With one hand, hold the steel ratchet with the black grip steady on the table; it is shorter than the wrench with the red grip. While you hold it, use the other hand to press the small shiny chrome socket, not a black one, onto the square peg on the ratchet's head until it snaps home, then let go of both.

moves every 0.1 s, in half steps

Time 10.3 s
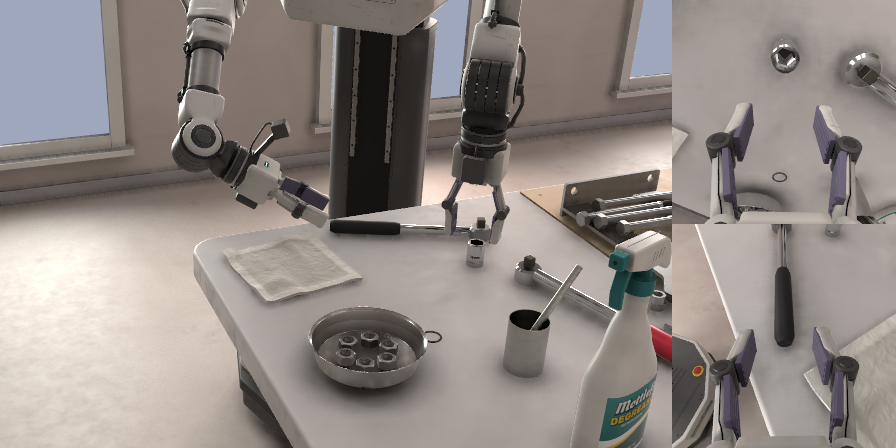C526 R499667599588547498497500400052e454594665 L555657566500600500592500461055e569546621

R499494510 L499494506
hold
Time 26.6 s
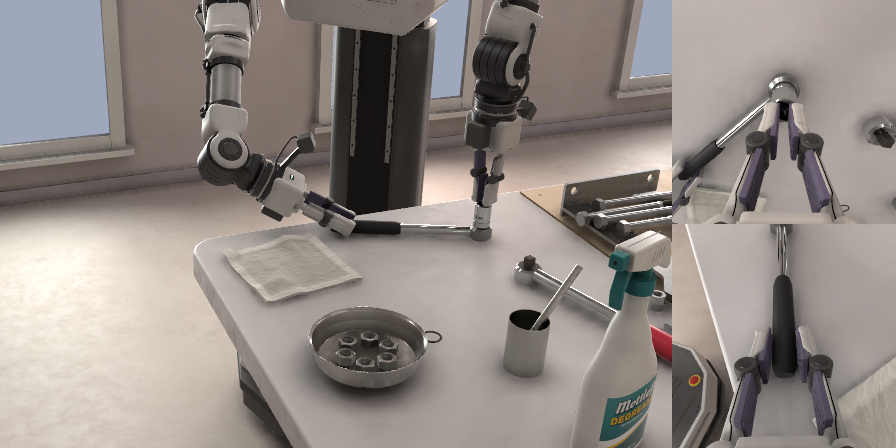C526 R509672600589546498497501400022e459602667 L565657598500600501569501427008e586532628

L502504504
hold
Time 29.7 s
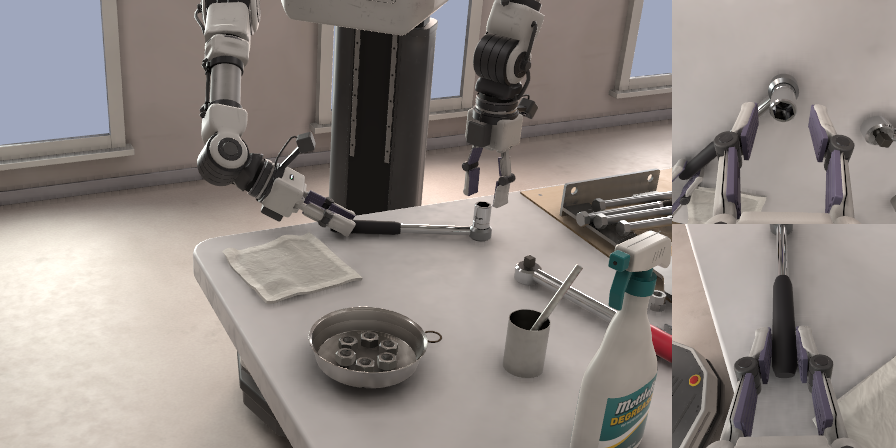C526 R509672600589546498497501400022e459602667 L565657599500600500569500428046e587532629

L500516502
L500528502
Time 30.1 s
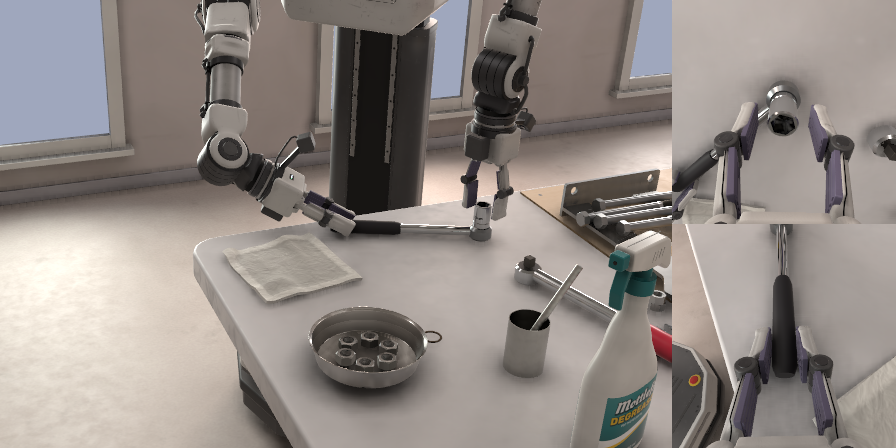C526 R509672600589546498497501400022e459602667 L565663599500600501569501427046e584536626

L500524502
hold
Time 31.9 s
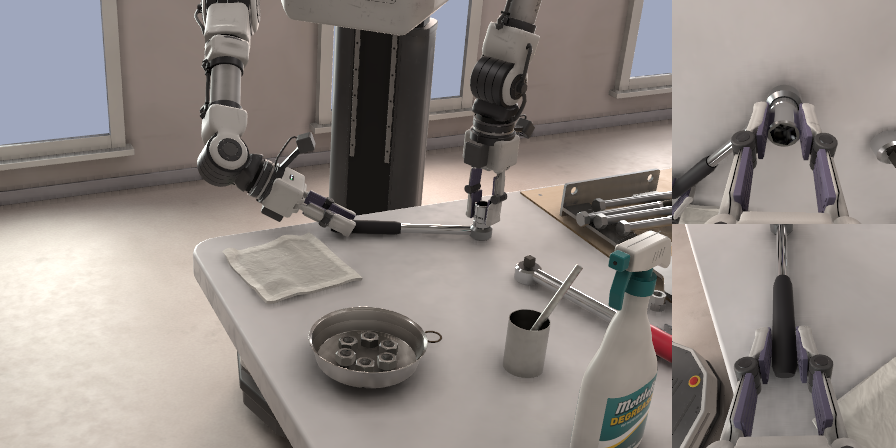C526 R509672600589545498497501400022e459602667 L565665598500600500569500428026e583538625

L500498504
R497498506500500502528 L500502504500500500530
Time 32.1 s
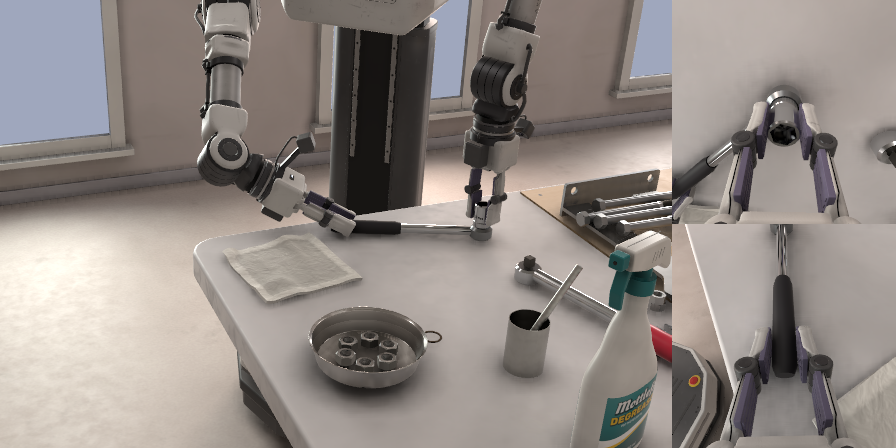C526 R509672600589546498497501400022e459602667 L565665598500600500569500428027e583538625

hold
hold
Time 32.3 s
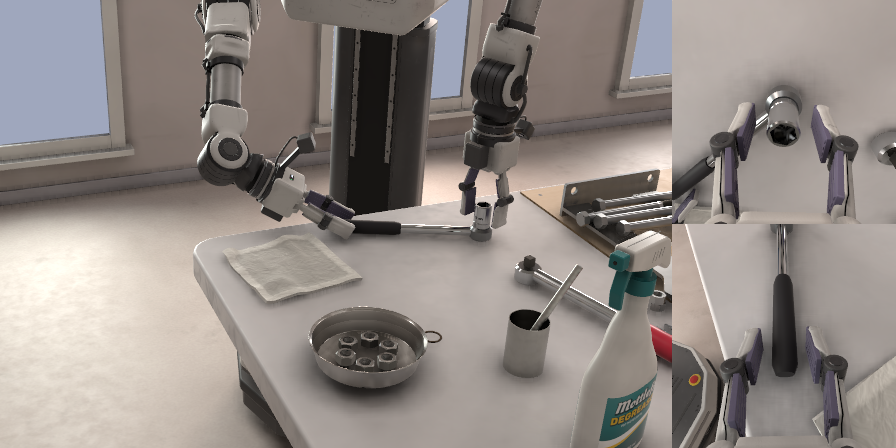C526 R509672600589546498497501400050e459602667 L565665598500600500569500428057e583539625

hold
L502496504
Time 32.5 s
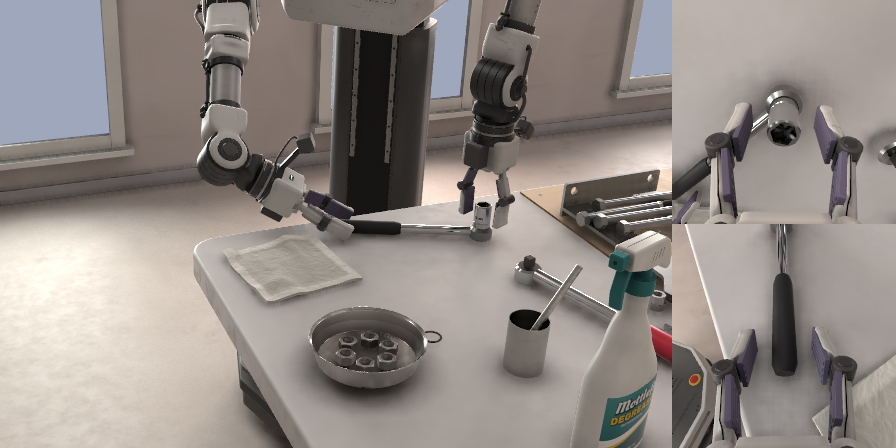C526 R509672600589546498497501400050e459602667 L565665598500600500569500428056e583539625

R487490505 L502482504
R469480507 L500462504
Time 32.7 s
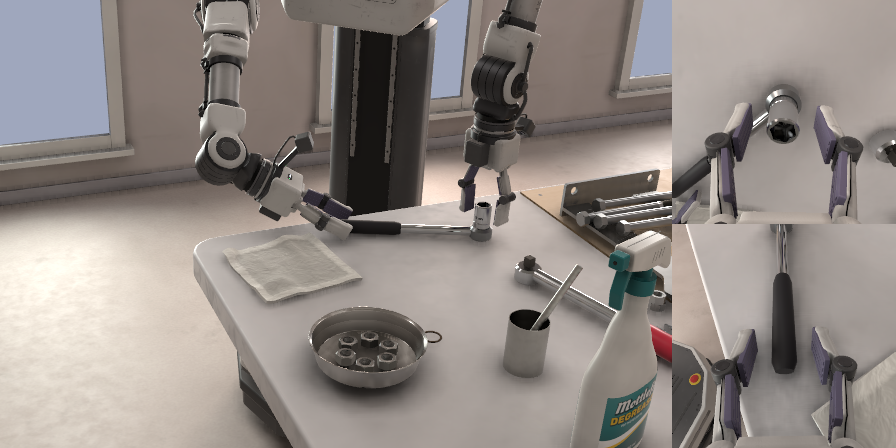C526 R507671599589546498497501400050e459602666 L565663598500600500569500428056e584538625

R439464507 L500432504
R418454509 L500408504
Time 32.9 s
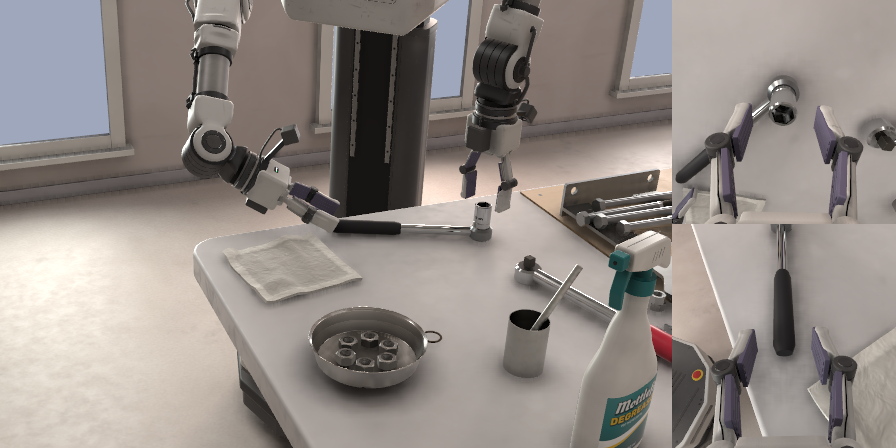C526 R500667600589546498497501400050e456597665 L565656598500600500569500428056e586533628

R407448508 L500396504
R411450508 L500398504
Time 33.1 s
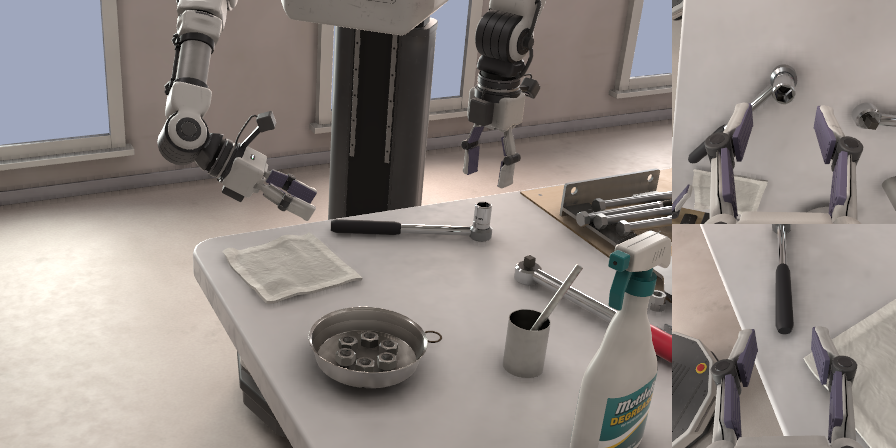C526 R491662600589546497497500400050e450591665 L565645598500600500569500428056e589526633

R429460506 L500420504
R453474505 L500446502
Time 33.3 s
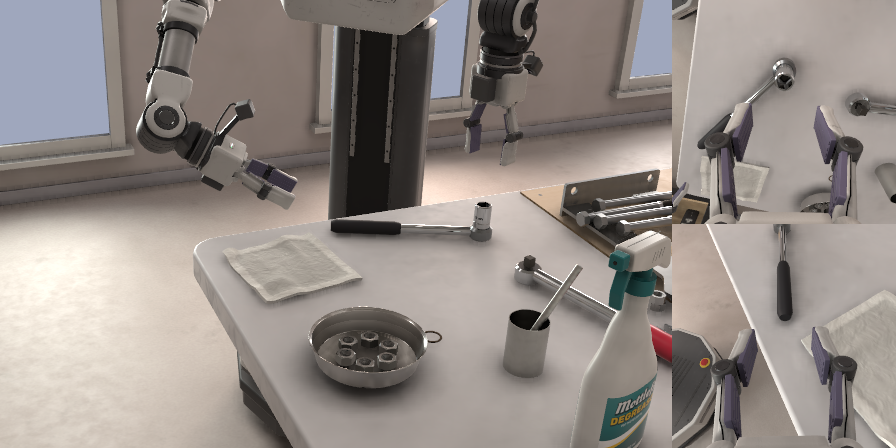C526 R484659600589546498497501400050e446587665 L565638599500600500569500428056e592521637

R477488503 L502474502
hold
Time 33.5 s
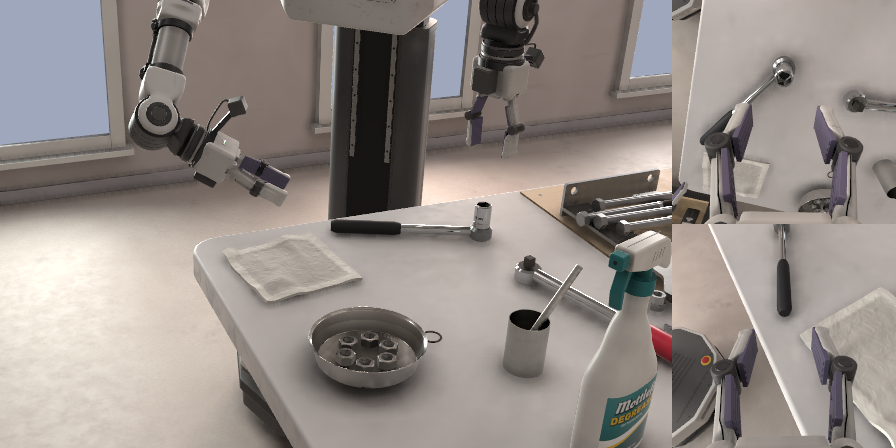C526 R483658600589546498497501400050e444586665 L565636598500600500569500428056e593519639

hold
hold
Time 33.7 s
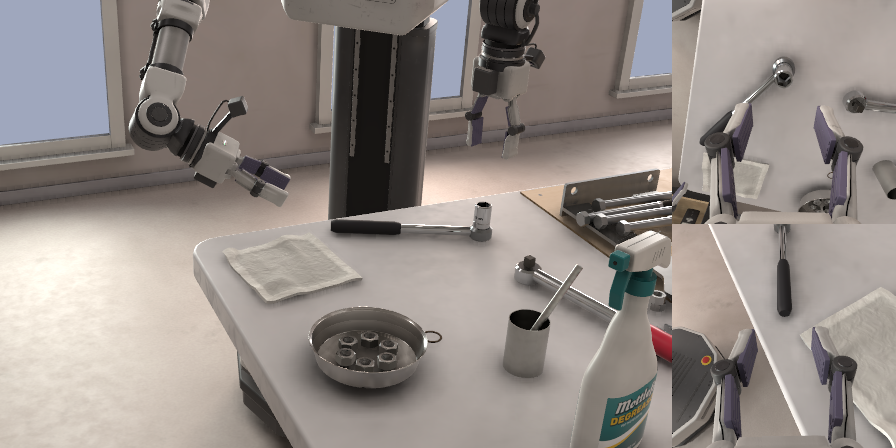C526 R483658600589546498497501400050e444586665 L565636598500600500569500428056e593519639

hold
hold
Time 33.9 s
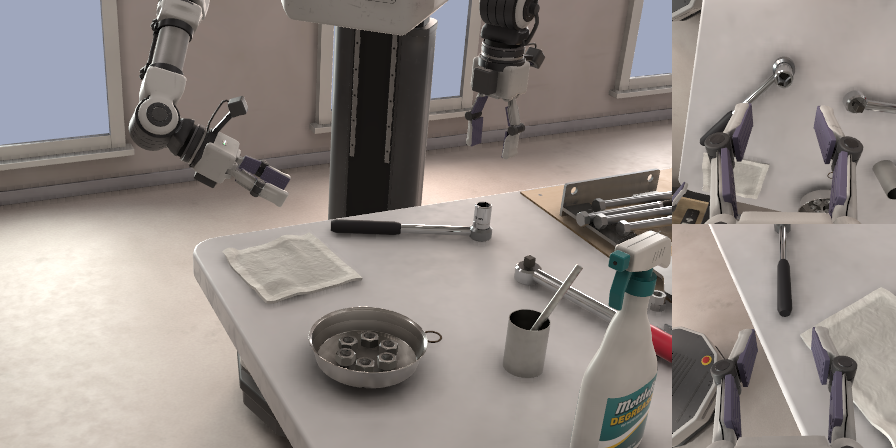C526 R483658600589546498497501400050e444586665 L565636598500600500569500428056e593519639

hold
hold
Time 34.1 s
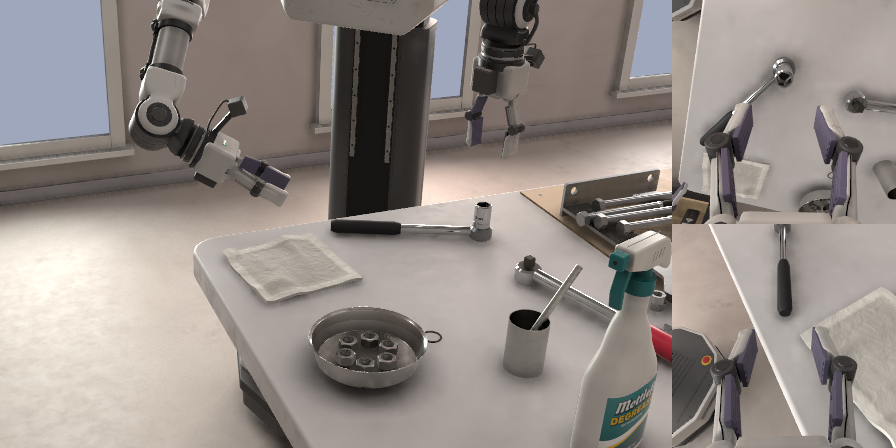C526 R483658600589546498497501400050e444586665 L565636598500600500569500428056e593519639

hold
hold
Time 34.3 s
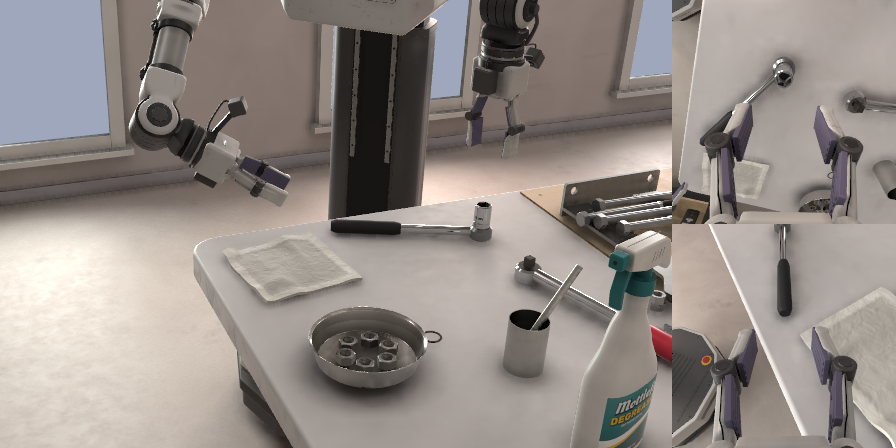C526 R483658600589546498497501400050e444586665 L565636598500600500569500428056e593519639

done
